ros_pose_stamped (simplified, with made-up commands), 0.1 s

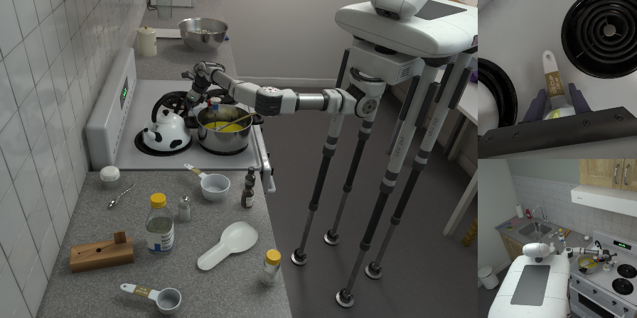R 612 -592 947, 21 -33 -92, -85 -53 0, 44. Base. Camera 1435 676 1781, -54 -60 -58, -77 63 7
pose: {position: {x: 0.6120, y: -0.5917, z: 0.9471}, orientation: {x: 0.856, y: -0.477, z: 0.174, w: 0.094}}
gripper: {position: 0.0436}
base: {forward: 0.0000, left: 0.0000, turn_left: 0.000}

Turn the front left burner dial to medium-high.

pose: {position: {x: 0.6120, y: -0.5918, z: 0.9697}, orientation: {x: 0.857, y: -0.476, z: 0.175, w: 0.094}}
base: {forward: 0.0001, left: 0.0001, turn_left: 0.000}
